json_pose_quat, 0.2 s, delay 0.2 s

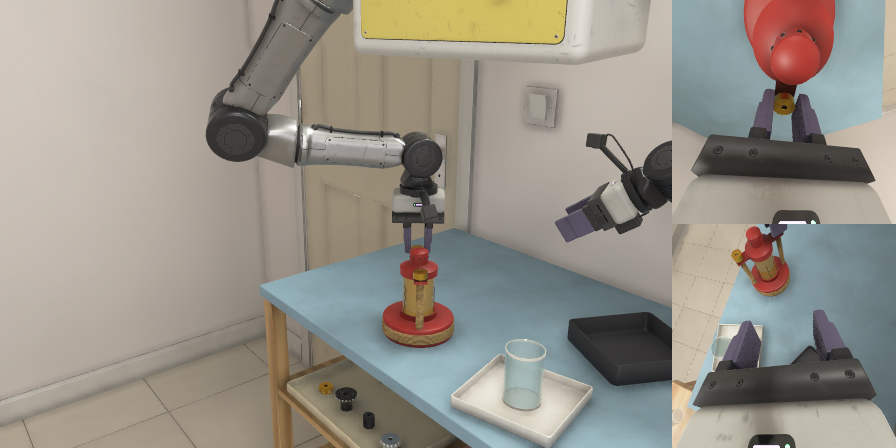R 278 -4 239, -17 80 -58, 98 21 0, 66. L 215 262 153, 0 0 -100, -59 81 0, 25. Base. Camera -713 -417 598, 68 65 -33, 69 -73 -3
{"right": {"position": [0.278, -0.004, 0.239], "rotation": [0.358, -0.556, -0.692, -0.288], "gripper": 0.066}, "left": {"position": [0.215, 0.262, 0.153], "rotation": [0.001, 0.312, -0.950, 0.001], "gripper": 0.025}, "base": [0.000, 0.000, 0.000]}

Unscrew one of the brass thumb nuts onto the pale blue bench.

{"right": {"rotation": [0.357, -0.557, -0.693, -0.288]}, "left": {"position": [0.215, 0.261, 0.153], "rotation": [0.000, 0.702, -0.712, 0.000], "gripper": 0.017}}
